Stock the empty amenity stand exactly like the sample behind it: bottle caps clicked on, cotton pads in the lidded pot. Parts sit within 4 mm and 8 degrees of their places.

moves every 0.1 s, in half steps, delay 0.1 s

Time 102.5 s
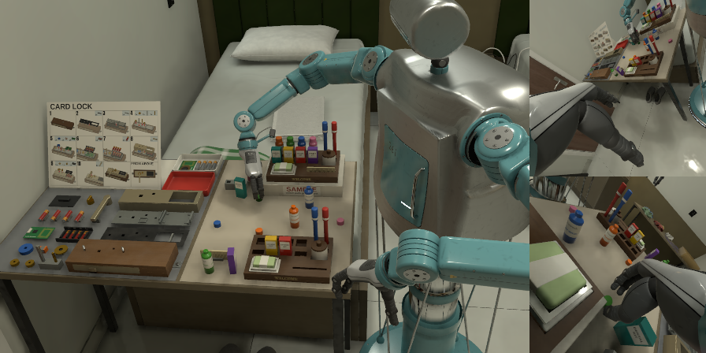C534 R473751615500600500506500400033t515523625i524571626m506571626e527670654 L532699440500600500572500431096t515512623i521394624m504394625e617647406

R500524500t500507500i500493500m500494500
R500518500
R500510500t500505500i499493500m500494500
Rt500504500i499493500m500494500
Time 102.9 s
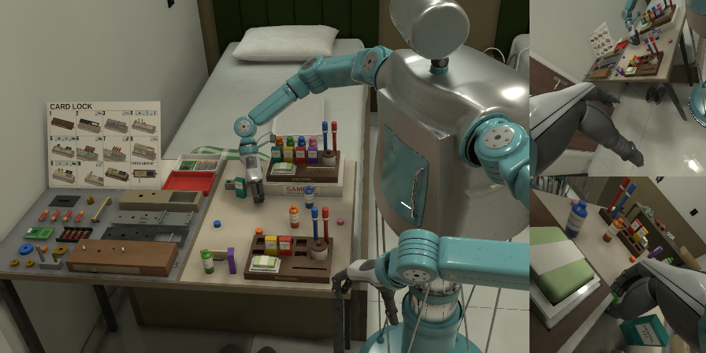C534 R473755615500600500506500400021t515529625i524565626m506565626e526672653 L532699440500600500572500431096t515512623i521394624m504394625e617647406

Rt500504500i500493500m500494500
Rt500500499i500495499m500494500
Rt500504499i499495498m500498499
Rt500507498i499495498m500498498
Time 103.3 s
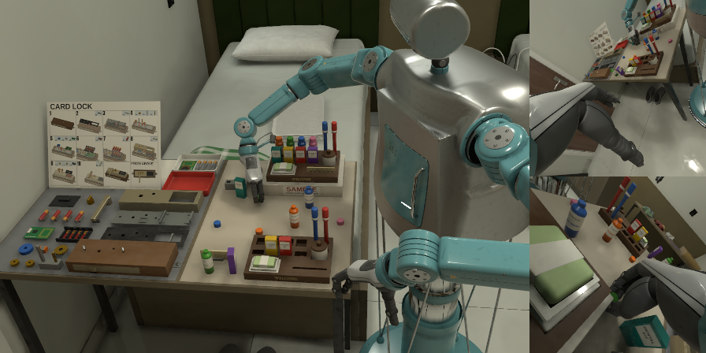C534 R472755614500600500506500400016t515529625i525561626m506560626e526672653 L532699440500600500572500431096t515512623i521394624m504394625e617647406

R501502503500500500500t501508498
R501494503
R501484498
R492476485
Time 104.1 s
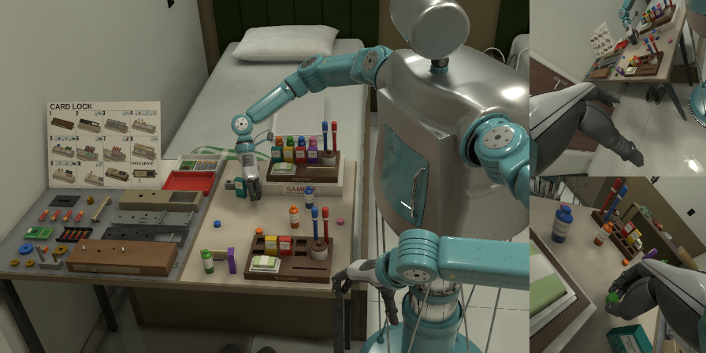C534 R469749607502600499504499400015t515530624i525561626m506561625e524671651 L532699440500600500572500431096t515512623i521394624m504394625e617647406

R460472418489524490500
R459472412486528488500
R457474412486530488500e470512465
R458474410485530490500e470510465
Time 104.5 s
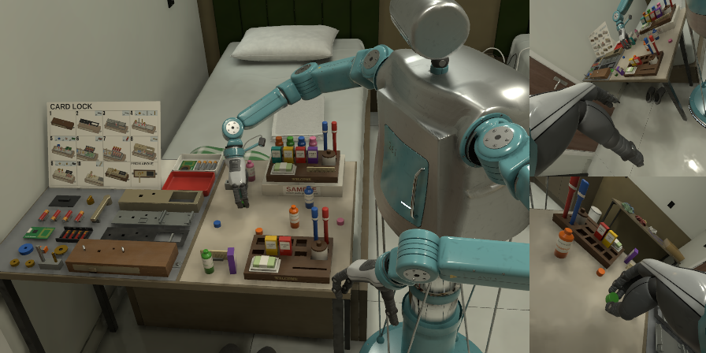C534 R461743589508599490485491401015t515530624i525561626m506561625e517675644 L532699440500600500572500431096t515512623i521394624m504394625e617647406

R459476411484530492500e473512464
R459478411482530491500
R459480412481530493500
R459482411483530494500
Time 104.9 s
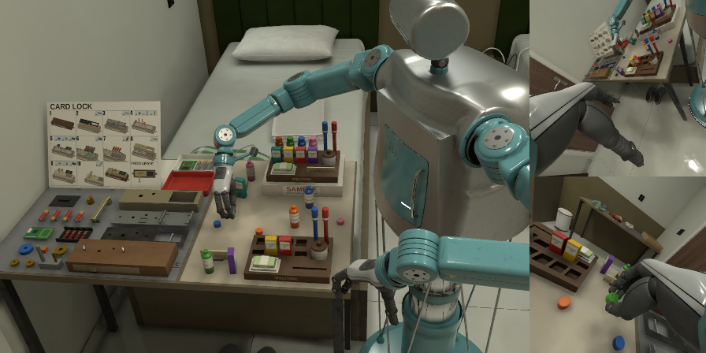C534 R452738569512596475463481409015t515530624i525561626m506561625e512678635 L532699440500600500572500431096t515512623i521394624m504394625e617648406

R459482411483530494500
R460486413484526496500
R462488419487520498500
R468492429491514500500
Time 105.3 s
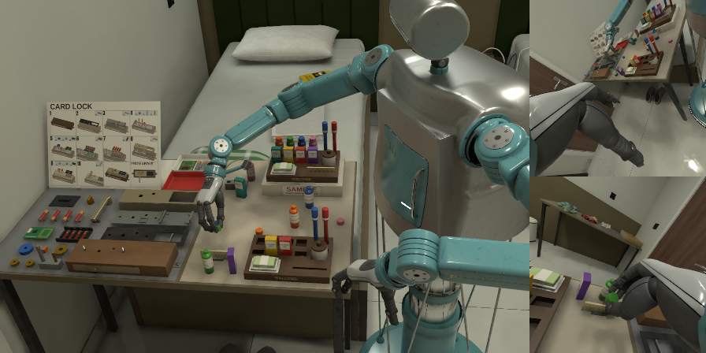C534 R443734550510592462445473421015t515530624i525561626m506561625e507681624 L532699440500600500572500431096t515512623i521394624m504394625e617648406

R474498440496508500500
R482504460
R490508475
hold
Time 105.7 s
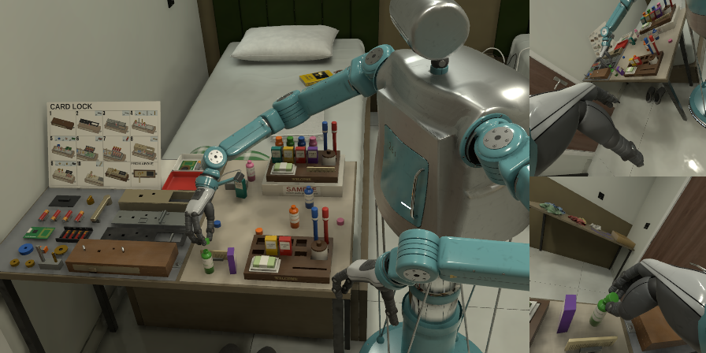C534 R438734538508591459441471424015t515530624i525561626m506561625e504682615 L532699440500600500572500431096t515512623i521394624m504394625e617648406

hold
R500500500
hold
R500502500501502503500t502507499i499495499
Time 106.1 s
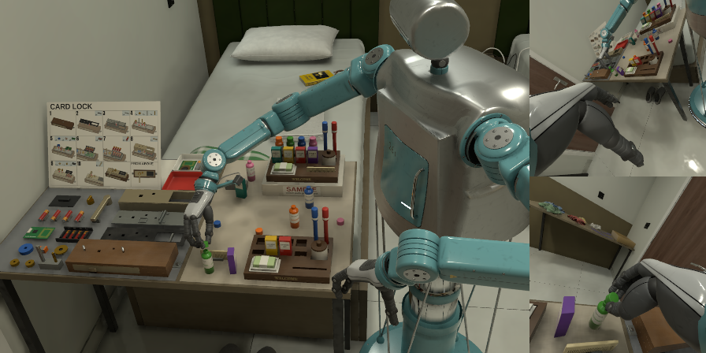C534 R438734538508591459441471424015t515530624i525561626m506561625e504682615 L532699440500600500572500431096t515512623i521394624m504394625e617648406

R503508499509504509500e498488513
R506514496513506513500e496484516
R504510496510504512500e497490510
R503506495t501505499i499496499e499498502
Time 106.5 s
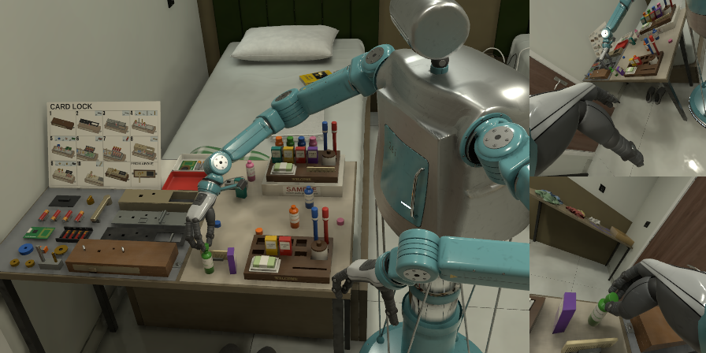C534 R438737537500594465441472424015t516530625i525561626m506560625e504680617 L532699440500600500572500431096t515512623i521394624m504394625e617647406

R501500494
R501500494503500499500
R500500491514500498500
R499502488528498498500
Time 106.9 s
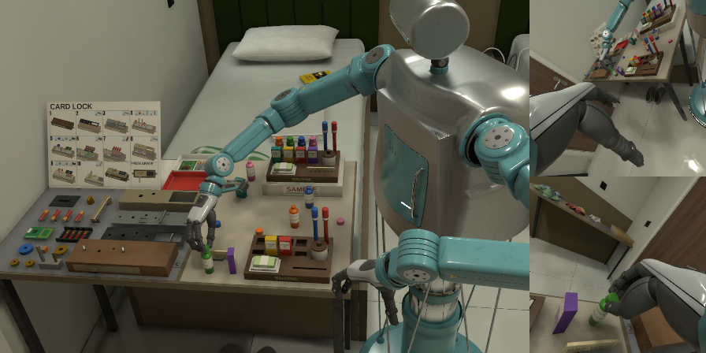C534 R439737536500595470441476423015t516530625i524561626m506560625e503679616 L532699440500600500572500431096t515512623i521394624m504394625e617647406

R499502488536500500500
R499504493537500498500
R500502496531500500500t501506498
R498504499522500500500t501507498
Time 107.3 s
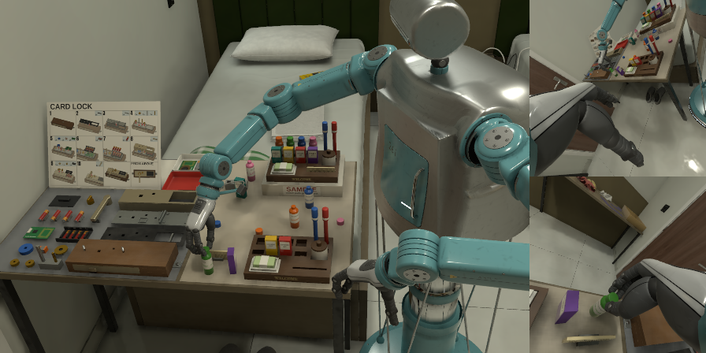C534 R438738535501600494441496419015t516530625i524561626m506560625e498672609 L532699440500600500572500431096t515512623i521394624m504394625e617647406

R498502499513500500500t501506499m500499500
hold
hold
hold
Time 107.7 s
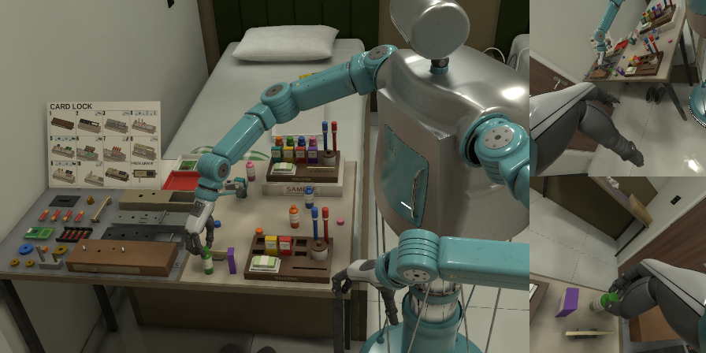C534 R438738535501600500441500419015t516530625i524561626m506561626e497671607 L532699440500600500572500431096t515512623i521394624m504394625e617647406

hold
hold
R503502499
hold
hold
R500502500
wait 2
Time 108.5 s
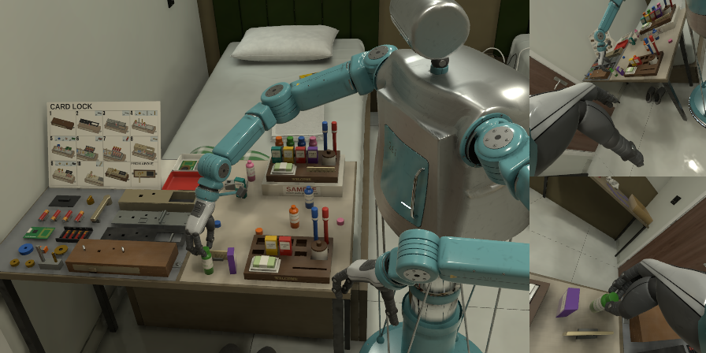C534 R438738535501600500441500419015t516530625i524561626m506561626e497671607 L532699440500600500572500431096t515512623i521394624m504394625e617647406

R500504500t500503499i499498499
Rt500499500i500499500m500499500
Ri500501500m500501500
Rt500498500i500502500m500502500
R500500500t500498500i500503500m500503500
R500494500t500497500i500503500m500504500
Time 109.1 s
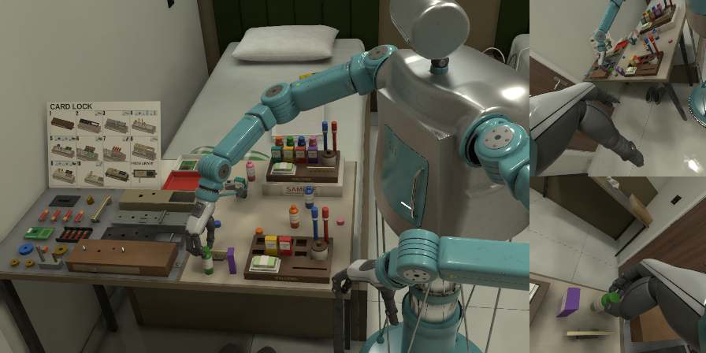C534 R439739535501600500441501419020t515528625i524563626m506563626e497671607 L532699440500600500572500431096t515512623i521394624m504394625e617647406

R500488500i500504500m500504500
R499484502t500506500i499493499m500496500
R499484502t500508500i499491499
R498486499t500508499m500494499
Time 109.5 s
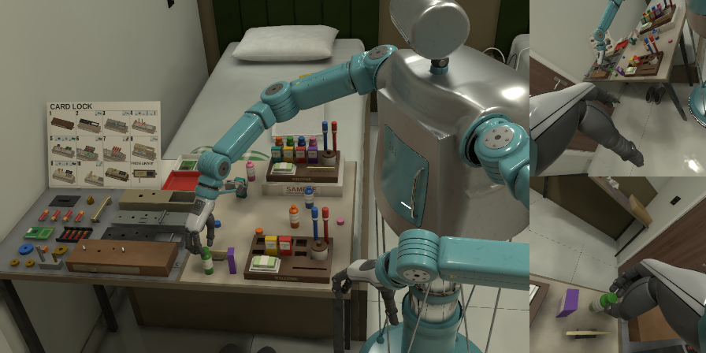C534 R439735535501600500441500419013t515532625i524559626m506561626e497670608 L532699440500600500572500431096t515512623i521394624m504394625e617647406

R498492499499500502500t500503499i500498499
Rt500506498i500497499m500497499e496492503
Rt500508498i499496499m500496499
R499504502t501509498m500496499
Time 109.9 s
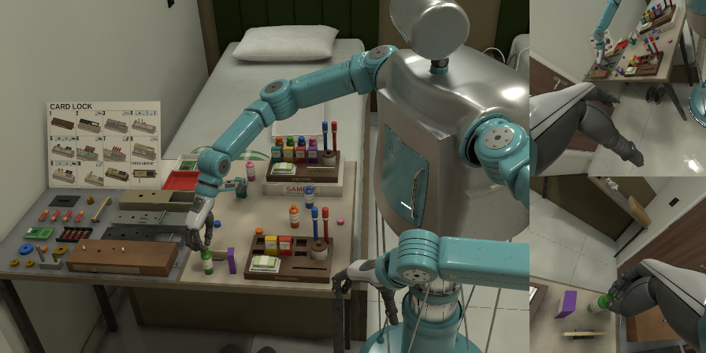C534 R438735535500600499441500419003t515538623i524555625m506557625e496668609 L532699440500600500572500431096t515512623i521394624m504394625e617648406

R502510501
R502516501t499496502i501502501m500500501
R501522503t499497501i501501501m500501501
R501528503503500499500t500501500i501500500m500499500
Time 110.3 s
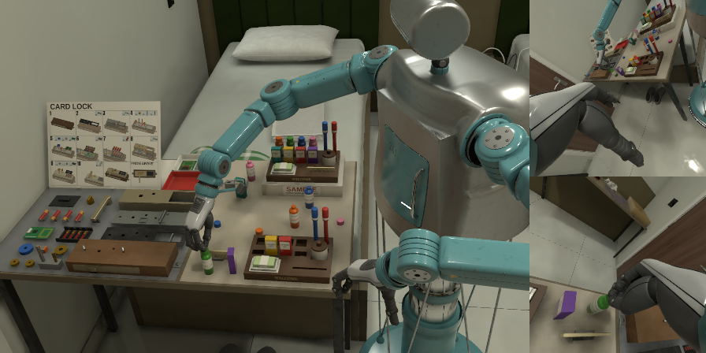C534 R438735535500600498441499419000t516542623i523552624m506555624e496669608 L533699440499600500572501431096t515512623i521394624m504394625e617648406

R503530504t500504499i500499500m500498499
Rt500503499
R503522504t499502500i499500500m500499500
R503514504t499501500i500501500
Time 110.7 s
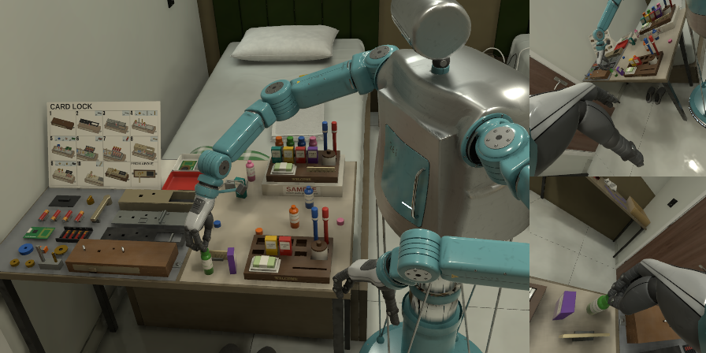C534 R438735535499600499441499419000t516542623i523552624m506553624e496669608 L533699440499600500572501431096t515512623i521394624m504394625e617648406

R503506504t499498500i501504500m500503501
R503500504t499490501i501509501m500509501
R501498503t499485502i501511501m500512501
R500496500i501512501m500510501
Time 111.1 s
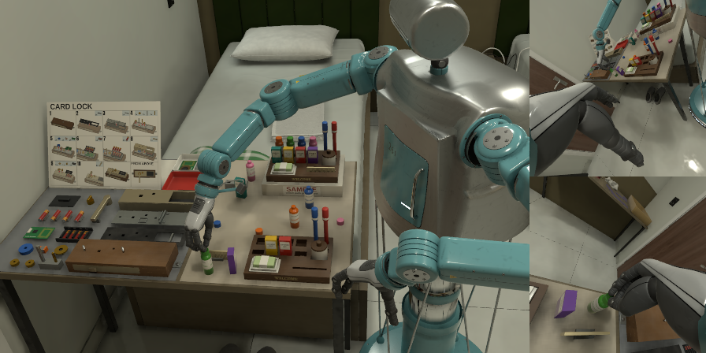C534 R438735535500600500441500419011t515534624i524560625m506561625e496669609 L532699440500600500572500431096t515512623i521394624m504394625e617648406

R500498500i500509500
R500500500t500497500i500504500
R500508500i499500500
R500514500
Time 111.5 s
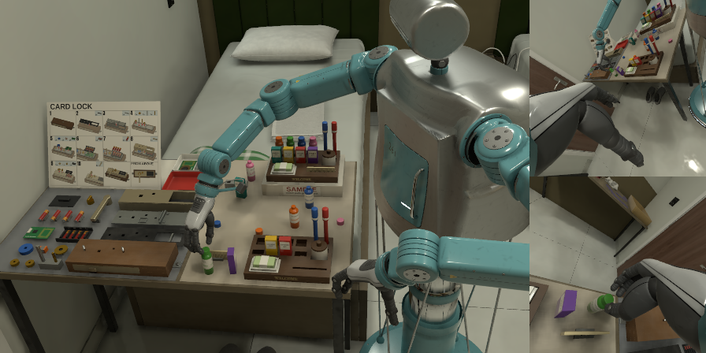C534 R438735535500600500441500419024t515528625i524567625m506566625e496669609 L532699440500600500572500431096t515512623i521394624m504394625e617648406

R500518500i500499500
R500518500t500504500i500498500m500497500
R500514500t500506500i500496500m500495500
Ri500496500m500495500
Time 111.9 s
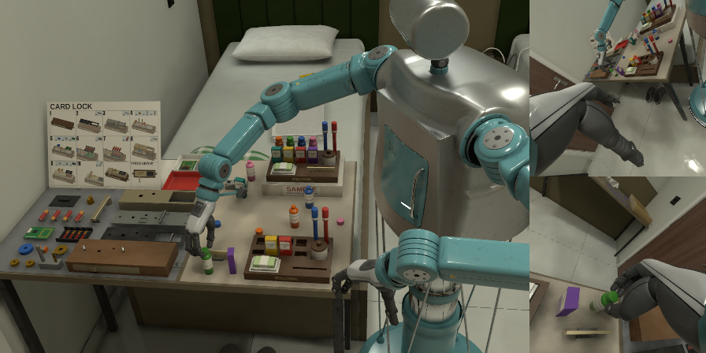C534 R438739535500600500441500419019t515530625i523565625m506564626e497671608 L532699440500600500572500431096t515512623i521394624m504394625e617648406

Rt500505500i500496500m500494500
Rt500500499i500501500m500497500
Rt500505499i500499500m500498499
R500500500t501509497i500497499m500497498
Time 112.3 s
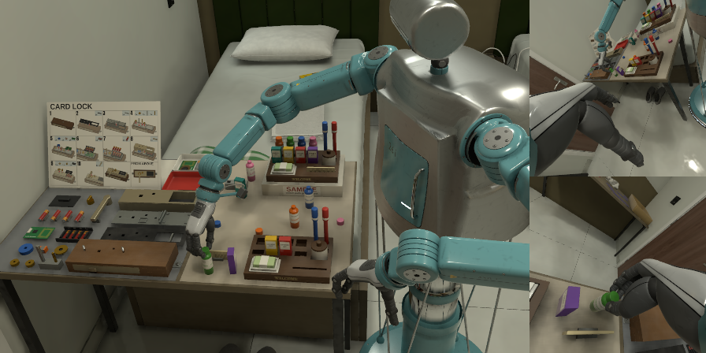C534 R438739535500600500441500419017t515531625i524564625m506561626e497671608 L532699440500600500572500431096t515512623i521394624m504394625e617648406

R500492500t501508498m500498498
R500486500m500496498
R500484500i499496499
R500488500
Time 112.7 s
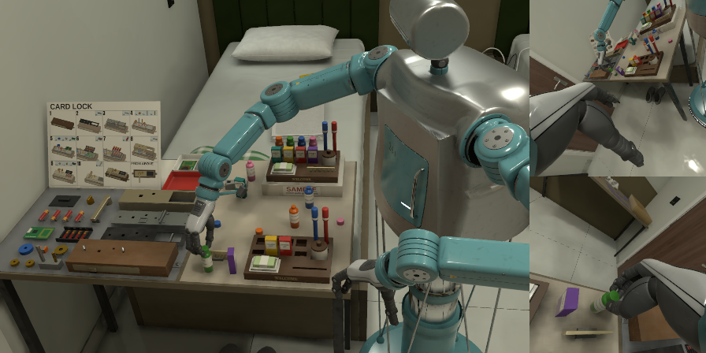C534 R438737535500600500441500419015t515533624i524564625m507561625e497670608 L532699440500600500572500431096t515512623i521394624m504394625e617648406

R500492500
hold
Rt500507498
hold
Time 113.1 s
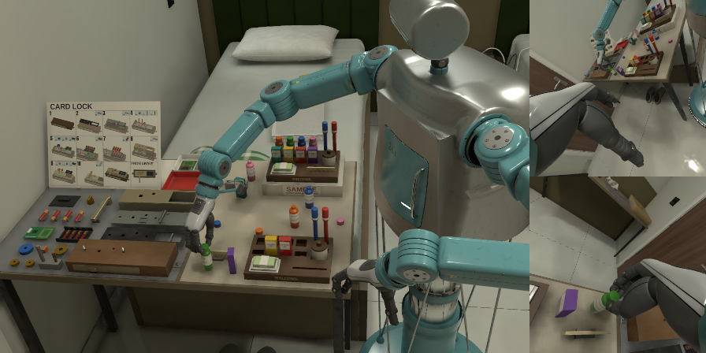C534 R438736535500600500441500419015t515533624i524564625m507561625e496669609 L532699440500600500572500431096t515512623i521394624m504394625e617648406

Rt500508498
hold
R500494500i499496499
R500486500
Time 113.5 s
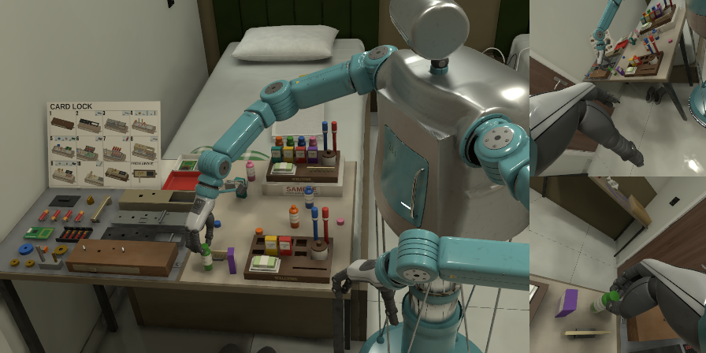C534 R438736535500600500441500419015t515533624i524564625m507561625e496669609 L532699440500600500572500431096t515512623i521394624m504394625e617648406

R502468501500502500500
R508452502502506501500t501509498i500495499
R520438505501512503500
R534430512502520505500e502460546
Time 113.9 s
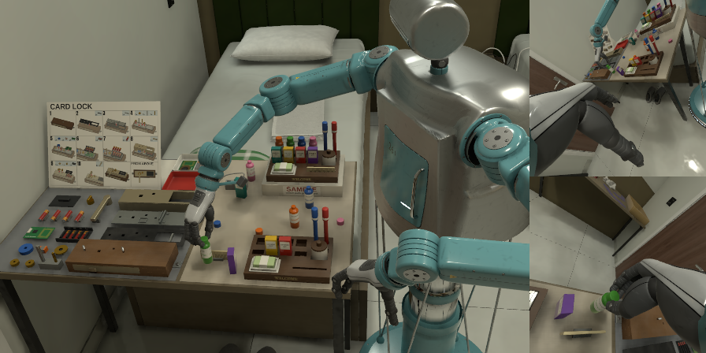C534 R440726536499600500437500422014t515533624i524563626m507561625e496665613 L532699440500600500572500431096t515512623i521394624m504394625e617648406

R553434520502526505500m500495498
R573446525502530505500
R589468528504532506500
R596488532504534506500
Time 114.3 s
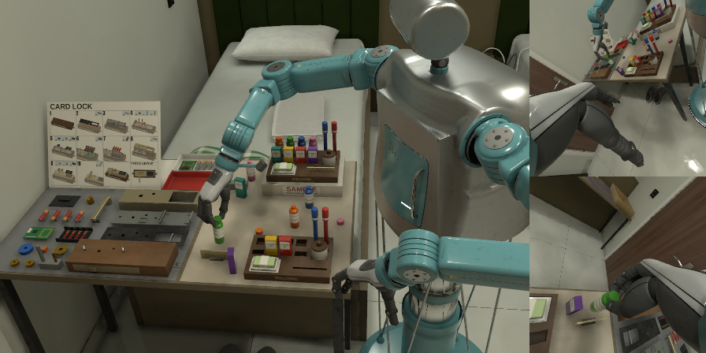C534 R455715541494600503423497437014t515533625i524563626m507561625e499660625 L532699440500600500572500431096t515512623i521394624m504394625e617648406

R598510533504534504500
R598524533506534505500e512520512
R592536530507532504500e507528499
R584546528507530504500e506536492
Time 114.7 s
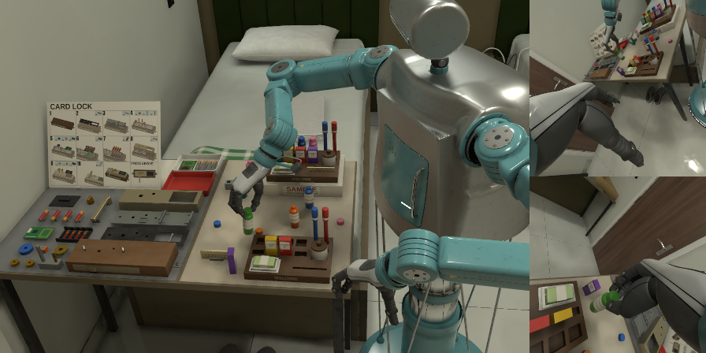C534 R475718548490599508410494457014t515533625i524563626m507561625e502664629 L532699440500600500572500431096t515512623i521394624m504394625e617647406

R569552523505524503500
R552552517504516502500
R535548511503508499500
R517536506
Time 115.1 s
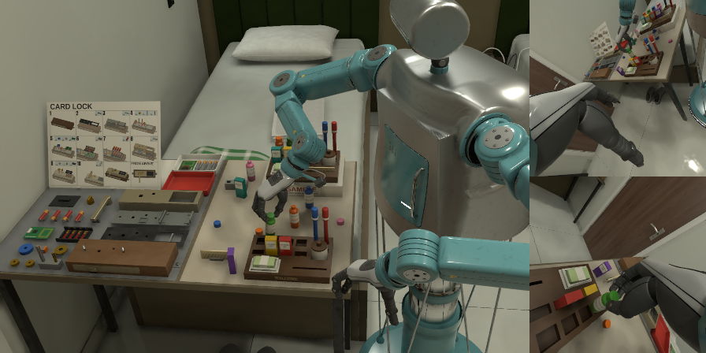C534 R486729552490599511405494469014t515533625i524563626m507561625e504672627 L532699440500600500572500431096t515512623i521394624m504394625e617647406

R505520503
R502508501
hold
hold
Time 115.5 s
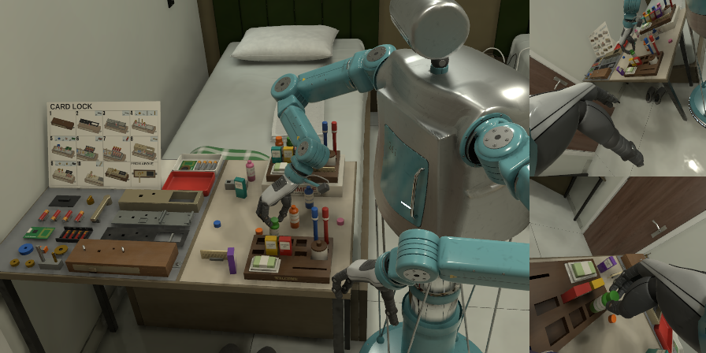C534 R487731553490599512405494469014t515533625i524563626m507561625e505673627 L532699440500600500572500431096t515512623i521394624m504394625e617647406

R503506499502502501500
R503510499
R502510501502500501500
R500508500
R501506498
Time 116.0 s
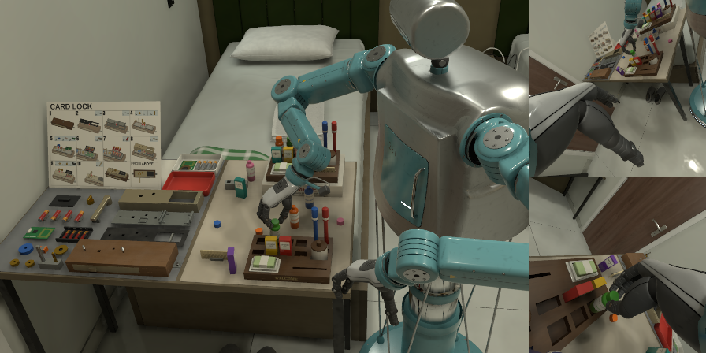C534 R487733553490599513405494470014t515533625i524563626m507561625e505675626 L532699440500600500572500431096t515512623i521394624m504394625e617647406

R502502496
R503500495
hold
R500502500498500499500
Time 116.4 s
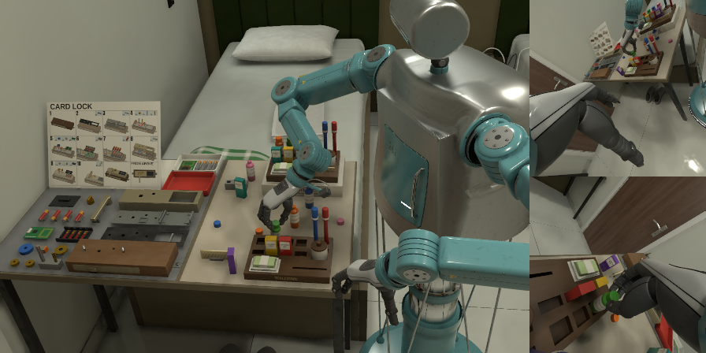C534 R488734552490599513405494470014t515533625i524563626m507561625e505675625 L532699440500600500572500431096t515512623i521394624m504394625e617647406

R498504504496500496500
R493508510490500493500t502509497i498495498
R490512515485500490500
R489514517484500488500
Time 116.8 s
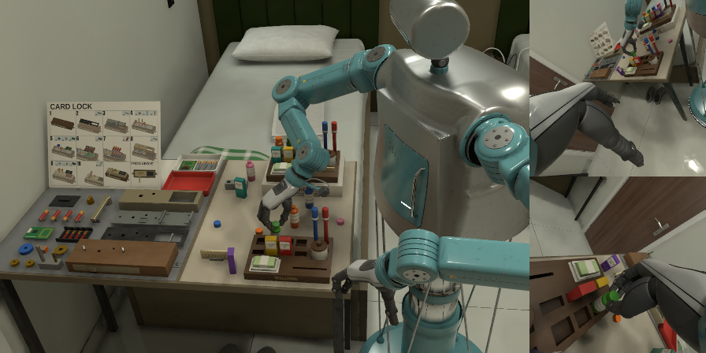C534 R487735553493599508405496470014t516533624i524563625m507561625e507674630 L532699440500600500572500431096t515512623i521394624m504394625e617647406

R490512515486500488500
R494506508490500493500m499497499
hold
hold
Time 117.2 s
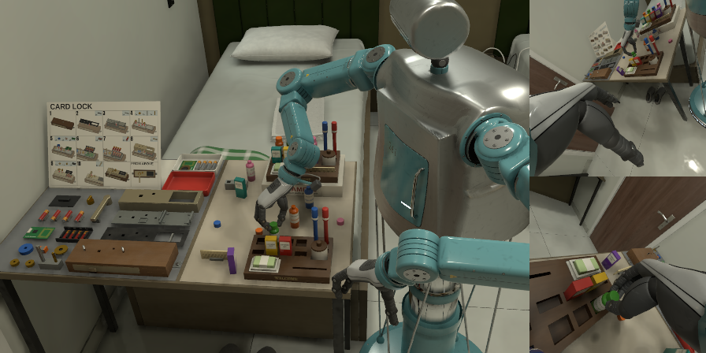C534 R486737555500600499405500470014t516533624i523564625m506561625e509673635 L532699440500600500572500431096t515512623i521394624m504394625e617647406

hold
hold
Rt500505499i500497499m500498499
Rt500499500i500499500m500499500
Ri500501500m500501500
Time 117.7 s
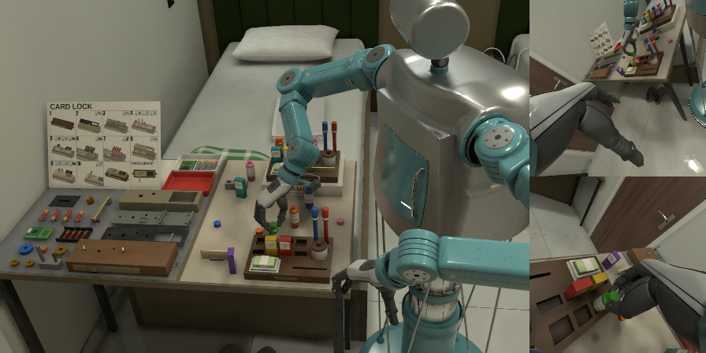C534 R486737555500600499405500470015t516532624i524564625m506561625e509673635 L532699440500600500572500431096t515512623i521394624m504394625e617647406

Rt500499500i500502500m500502500
Rt500499500i500503500m500503500
R500498500t500501500i499500500m500500499
R500490500t500495500i500504500m500505500
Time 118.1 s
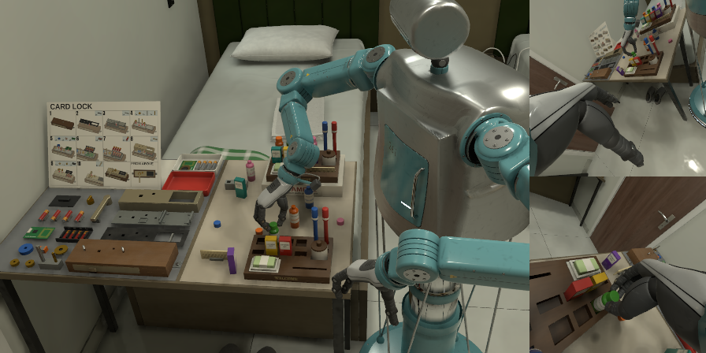C534 R486737555500600499405500470019t516531624i523566625m506563625e509673635 L532699440500600500572500431096t515512623i521394624m504394625e617647406

R498482499t500494500i500503500m500505500
R493476496500502500500t499495500i501502500e490484497
R485474490
R470478479500506500500
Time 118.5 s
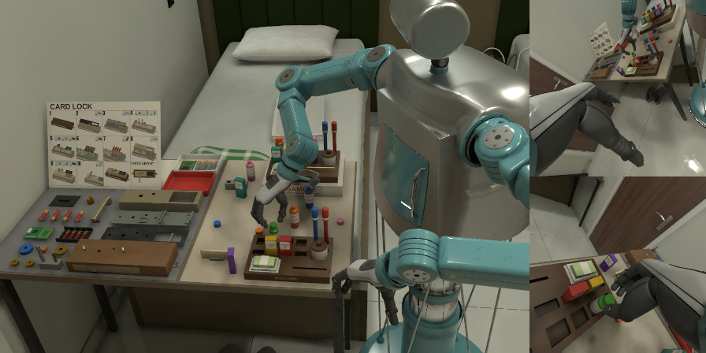C534 R484732554500600499404500471028t515526624i524569625m506568625e507670634 L532699440500600500572500431096t515512623i521394624m504394625e617647406

R453484468500514500500t500499500
R435490455500520500500
R426498447502524501500
R422504446502528501500e469508418
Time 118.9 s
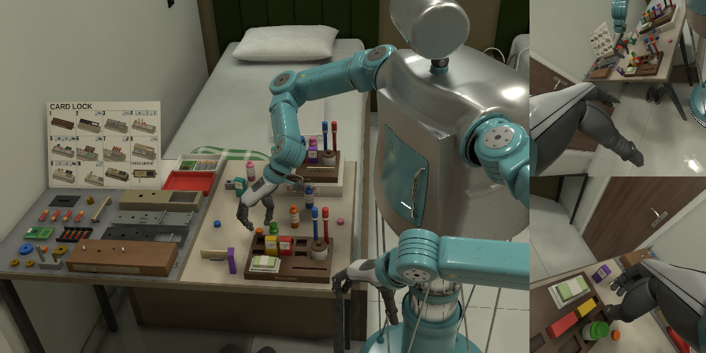C534 R471730545500600500401500484028t515525624i524569625m506568625e502672622 L532699440500600500572500431096t515512623i521394624m504394625e617647406

R425510449500526500500e476506419
R436516457500520500500e484508429
R450520466499514502500
R469520478499508502500
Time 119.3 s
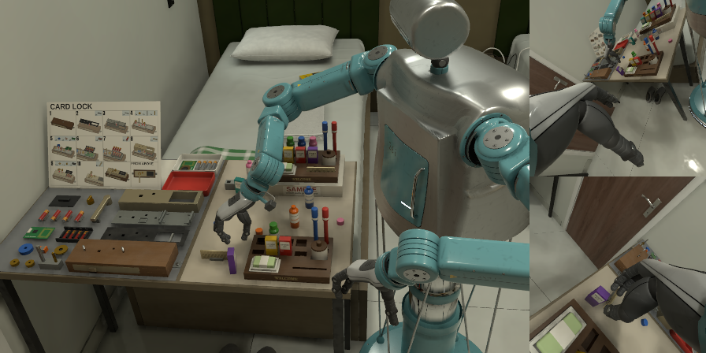C534 R458733536501600500400501500029t515525624i524569625m506568625e498673607 L532699440500600500572500431096t515512623i521394624m504394625e617647406

R486518488
R496510496
R498504499
hold
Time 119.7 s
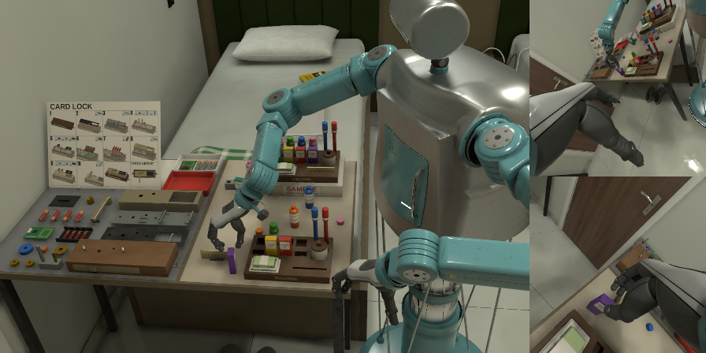C534 R456736534500600500400500501029t515525624i524569625m506568625e498674605 L532699440500600500572500431096t515512623i521394624m504394625e617647406

hold
hold
hold
R499500502
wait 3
R500506500
R500516500
